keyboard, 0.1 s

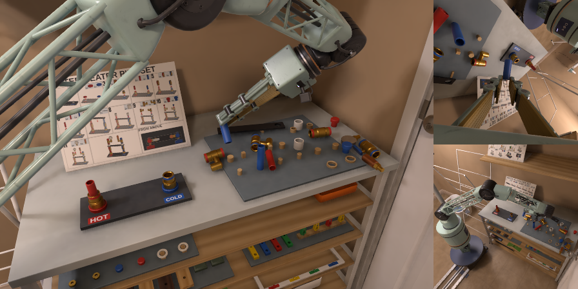R 13 417 761, -79 62 6, -48 -55 -68, 20. Base. Camera 623, -2 55 83, 100 4 0

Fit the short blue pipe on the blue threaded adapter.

> a20 s9 i6 j3 x20
